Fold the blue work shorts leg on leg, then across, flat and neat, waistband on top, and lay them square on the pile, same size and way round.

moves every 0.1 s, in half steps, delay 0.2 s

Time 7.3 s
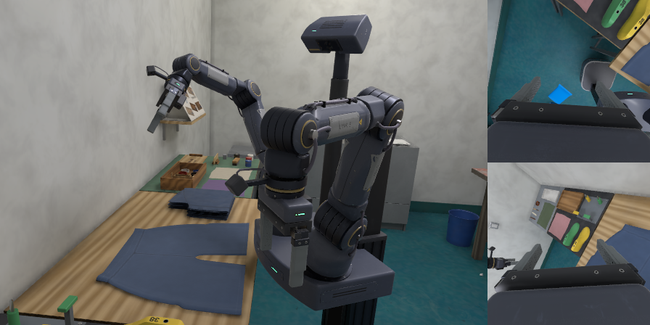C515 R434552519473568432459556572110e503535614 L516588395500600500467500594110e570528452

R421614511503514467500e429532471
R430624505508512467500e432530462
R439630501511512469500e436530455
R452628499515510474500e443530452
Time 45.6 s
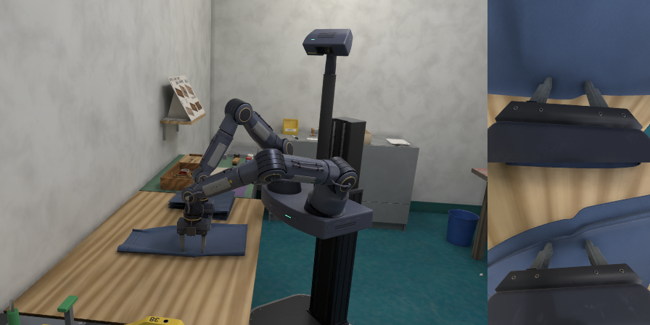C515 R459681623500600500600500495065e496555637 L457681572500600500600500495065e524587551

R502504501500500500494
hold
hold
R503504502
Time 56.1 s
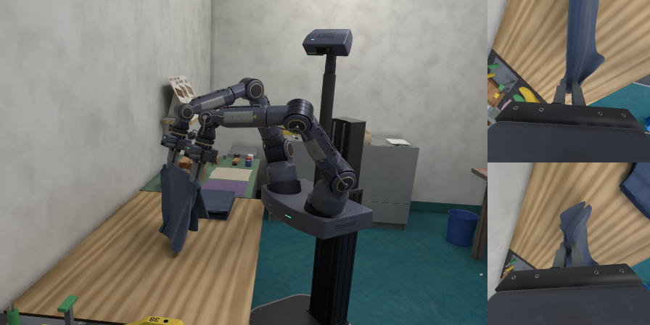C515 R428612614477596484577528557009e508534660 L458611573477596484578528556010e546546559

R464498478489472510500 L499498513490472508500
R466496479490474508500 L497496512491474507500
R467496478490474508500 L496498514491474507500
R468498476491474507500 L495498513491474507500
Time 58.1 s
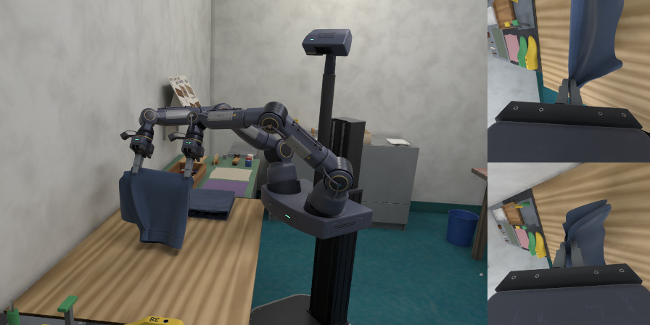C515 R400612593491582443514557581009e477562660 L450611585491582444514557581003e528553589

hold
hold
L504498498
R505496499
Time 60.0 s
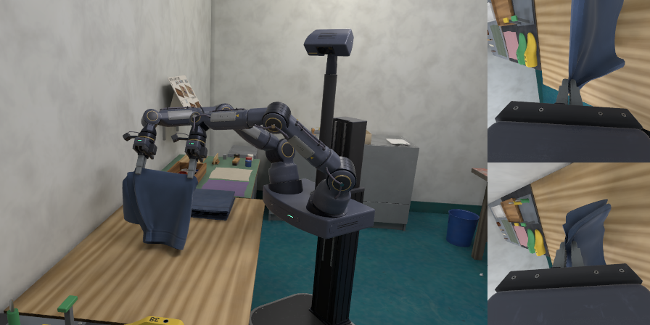C515 R405612592492582443512557581009e482561662 L455612585492582444513557581003e535552591

L494504494500498500500 B479500508
hold
hold
hold
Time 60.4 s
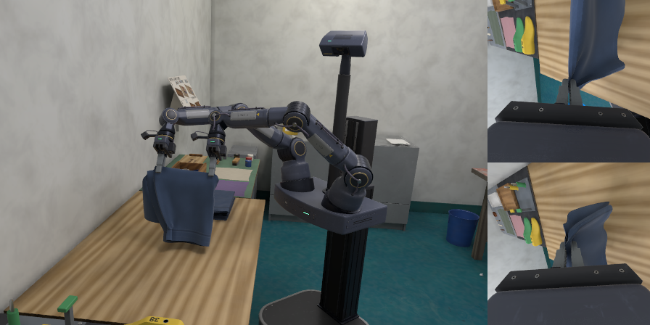C515 R422611594493582443508558581009e494562665 L472610589493582443509557581003e549553597

hold
hold
hold
hold
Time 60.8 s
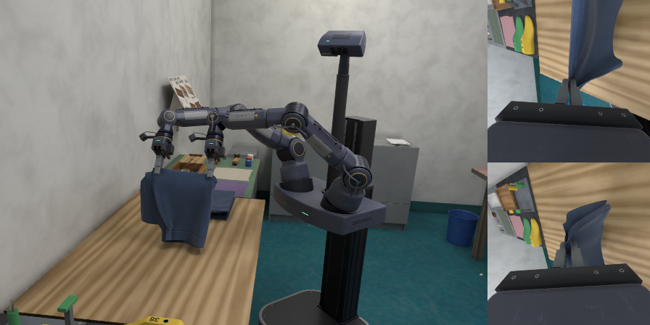C515 R421612593494582443509558581009e494562665 L471611588494582443509557582003e549553597

hold
hold
hold
hold
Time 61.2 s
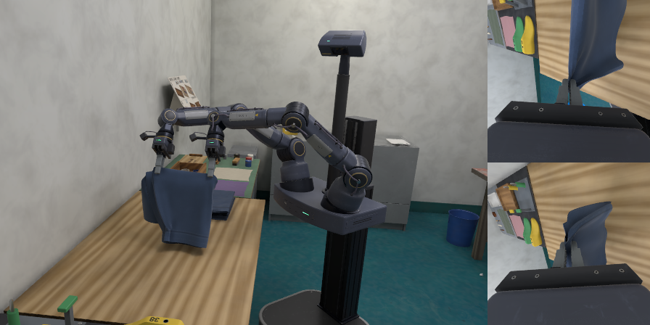C515 R421612593494582443509558581009e494562665 L471611588494582443509557582003e549553597

hold
hold
hold
hold
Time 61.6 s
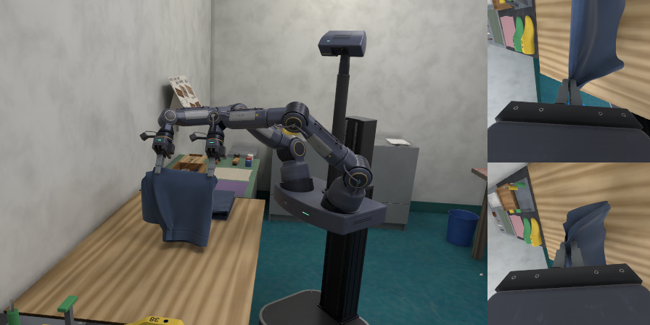C515 R421612593494582443509558581009e494562665 L471611588494582443509557582003e549553597

R505504508 L503506507
R505512515 L505512515
R507516520 L507518520
R507518523497500501500 L507520523497500501500
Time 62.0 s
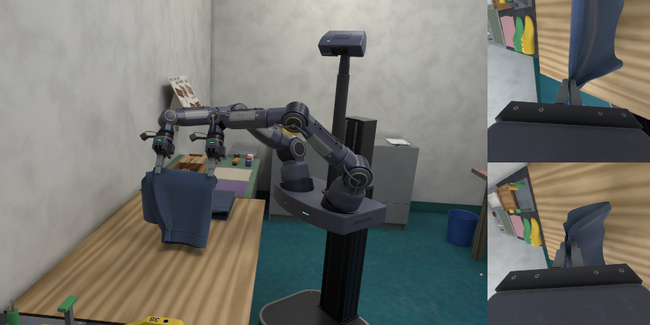C515 R421612594494582443509558581009e494561665 L471612588494582443508557582003e549553597

R506522525 L506524525
R506526529 L506526529
R507528532 L508530530498500499500
R508530533497500501500 L508532533497500501500
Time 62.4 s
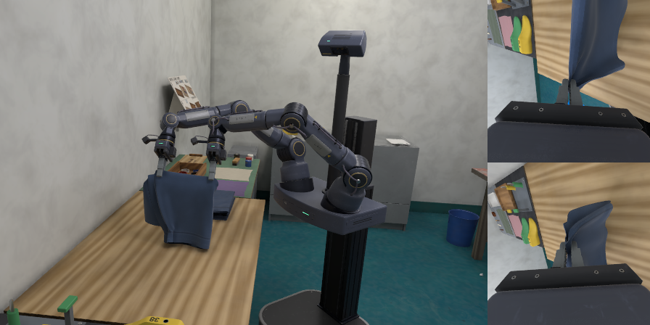C515 R422617598494581442509559581008e494559670 L472616593493581442508558581003e548554600

R507528535 L508532533
R507530535 L507530535
R506530534 L508532533497500501500
R507530532497500501500 L507532532
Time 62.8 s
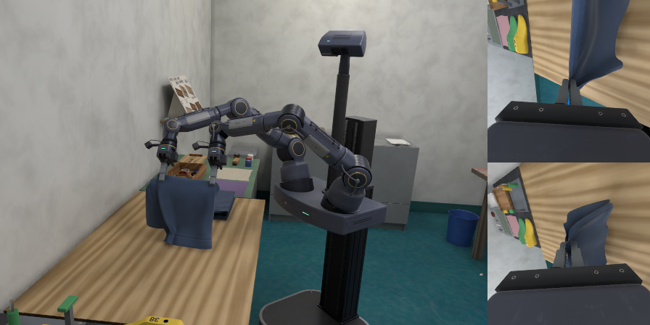C515 R423623605494580441509560580009e494557675 L473623600493580441508559580003e546556603

R507528532 L507530532
R506526529 L506526529
R507524527 L507526527498500499500
R506520525497500501500 L507522523497500501500
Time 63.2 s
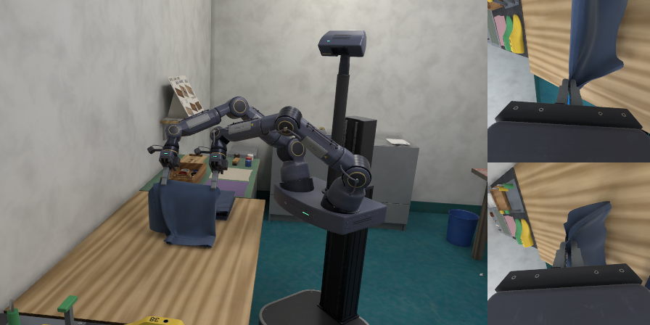C515 R423630612493579440508561579008e494556680 L473630606493580440508561579003e544559608

R506516522 L507518520
R504514516 L504514516
R504508509 L504508509
hold
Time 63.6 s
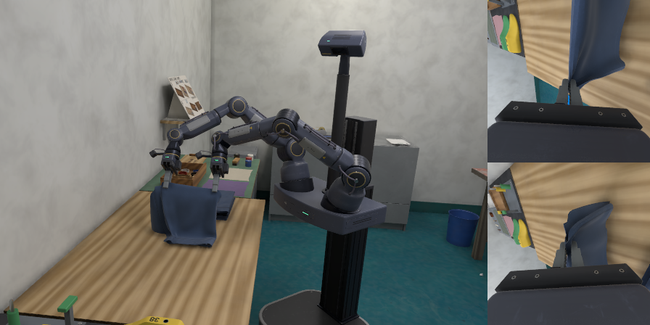C515 R424635617493579439509562578008e493556684 L474635612493579439508562578003e543561612

hold
hold
R503496499
hold
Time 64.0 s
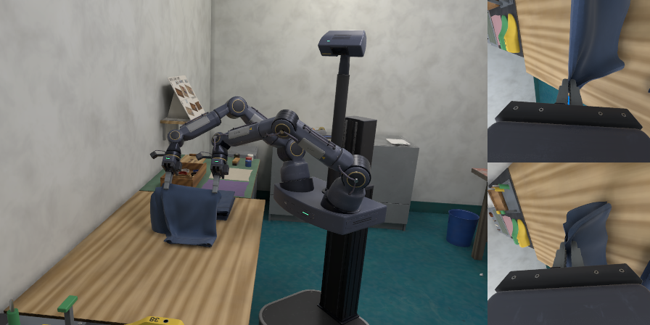C515 R424636619493579439508562578008e493557685 L474636613493579439508562578003e542562612

R501496498
hold
hold
hold
hold
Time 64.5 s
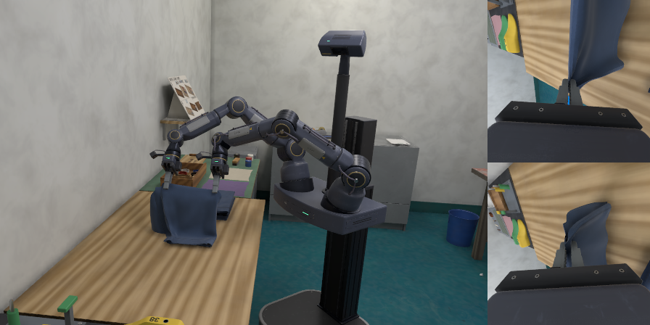C515 R424636619493579439508562578008e493557685 L474636613493579439508562578003e542562612

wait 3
B496496500
B490487500
B482476500
R503494507 B474467500
B467459500
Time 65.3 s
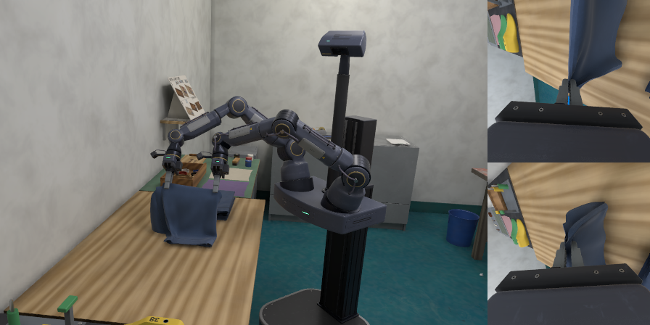C515 R424636622493579439508561578008e493557687 L475636616493579439508561579003e543562615

B464453500
B461449500
B459447501
B458447501
